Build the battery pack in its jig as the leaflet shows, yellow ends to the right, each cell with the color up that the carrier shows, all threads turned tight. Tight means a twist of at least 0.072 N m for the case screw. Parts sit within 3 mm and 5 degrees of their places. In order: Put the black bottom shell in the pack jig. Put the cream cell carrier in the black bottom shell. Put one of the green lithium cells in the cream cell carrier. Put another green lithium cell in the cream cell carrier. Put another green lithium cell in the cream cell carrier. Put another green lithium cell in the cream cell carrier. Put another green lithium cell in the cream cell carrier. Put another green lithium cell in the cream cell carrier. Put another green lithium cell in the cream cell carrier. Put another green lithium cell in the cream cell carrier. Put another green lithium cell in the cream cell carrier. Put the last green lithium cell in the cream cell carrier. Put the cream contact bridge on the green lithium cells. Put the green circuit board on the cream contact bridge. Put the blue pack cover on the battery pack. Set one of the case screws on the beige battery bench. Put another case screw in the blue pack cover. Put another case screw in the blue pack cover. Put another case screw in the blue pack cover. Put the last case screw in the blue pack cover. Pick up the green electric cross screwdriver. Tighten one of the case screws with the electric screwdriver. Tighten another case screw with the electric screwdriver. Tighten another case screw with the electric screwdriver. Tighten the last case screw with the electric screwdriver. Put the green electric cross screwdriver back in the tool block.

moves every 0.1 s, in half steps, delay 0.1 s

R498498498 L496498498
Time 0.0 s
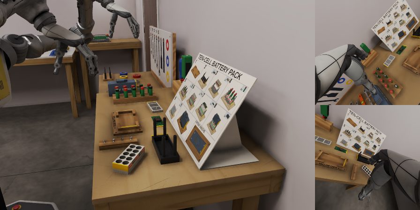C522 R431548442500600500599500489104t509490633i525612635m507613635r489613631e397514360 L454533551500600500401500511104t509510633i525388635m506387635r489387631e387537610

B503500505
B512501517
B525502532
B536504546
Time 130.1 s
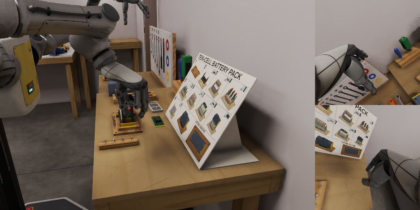C522 R478572411500600500595500470014t515529634i516572635m507547580r489544571e410505344 L469514597532593520406534493104t509510633i525388635m506387635r489387631e379533631

L551454472542530464500e512508497
L556488464543534470500e508518498
L556520458545538476500e504528500
L552542450545542480500e498536504
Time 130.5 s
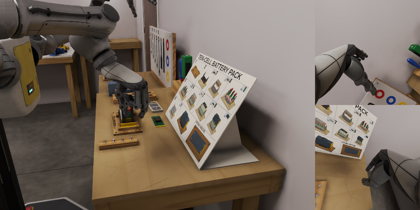C522 R478572411500600500595500470014t515529634i516572635m507547580r489544571e410505344 L482506592558573535419552525104t509510633i525388635m506387635r489387631e381535631

L549556442547546480500e496540504
L541566434549550480500e494542506
L531576425551554478500e492544504
L518584415551556474500e488546503
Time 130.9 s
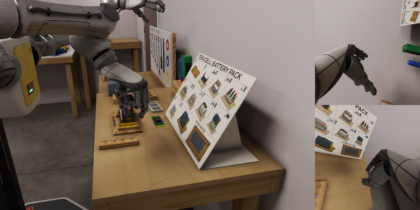C522 R479572411500600500595500470014t515529634i516572635m507547580r489544571e410505344 L492517579579551535441546566104t509510633i525388635m506387635r489387631e380543631

L502592406551560470500e486546503
L483596397549564468500
L463596392546566464500
L445578389542566456500
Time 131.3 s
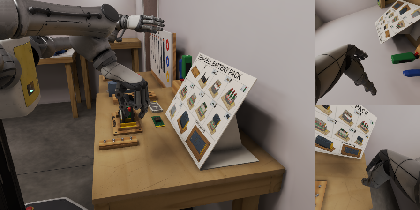C522 R478572411500600500595500470014t515529634i516572635m507547580r489544571e410505344 L493534558597523510484523596104t509510633i525388635m506387635r489387631e377553632

L437542397543564444500
L442500415541556440500e510510494
L451478434541546442500e520500493
L460490446546538448500e526496491
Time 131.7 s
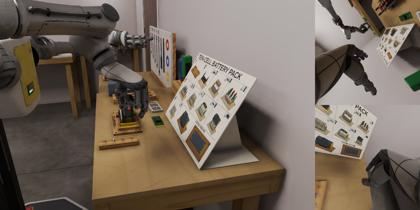C522 R478572411500600500595500470014t515529634i516572635m507547580r489544571e410505344 L481538537595486471527490596104t509510633i525388635m506387635r489387631e377557631

L466510454552534454500e528498491
L476536465558530461500e528496491
L487562479566526467500e531496489
L502584498571520475500e531496489
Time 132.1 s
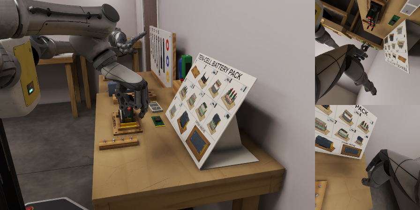C522 R478572411500600500595500470014t515529634i516572635m507547580r489544571e410505344 L474542527578474443537446575104t509510633i525388635m506387635r489387631e382556630

L517600521575512481500e529496489
L532606541579504485500e533492487
L539602558583500488500e535482488
L532588551593510482500e545464484
